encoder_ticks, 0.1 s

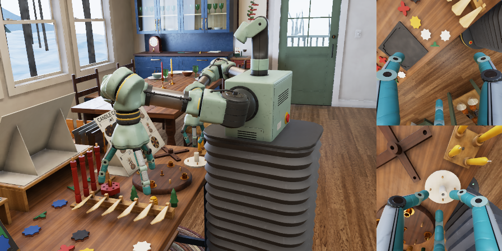R joints 99 35 -110 129 -122 88 67, 380 -137 106, 3 -1 -100, -100 -1 -3, 48, tips 0 -32 147, 28 16 147, -28 16 147. L joints 102 24 69 113 -63 -125 -7, 167 587 285, 0 0 -100, 0 -100 0, 142, tips 0 82 147, 71 -41 147, -71 -41 147. Torso joints 382. Base. Camera -356 1215 672, 47 -83 -30, -87 -48 -3
3172,2444,791,3513,662,3053,2812,48,0,-32,147,28,16,147,-28,16,147,3209,2321,2832,3331,1334,626,1974,142,0,82,147,71,-41,147,-71,-41,147,382,0,0,2048

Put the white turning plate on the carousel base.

3126,2451,776,3521,625,3034,2841,50,0,-33,147,28,17,147,-28,17,147,3209,2321,2832,3331,1334,626,1974,142,0,82,147,71,-41,147,-71,-41,147,382,0,0,2048
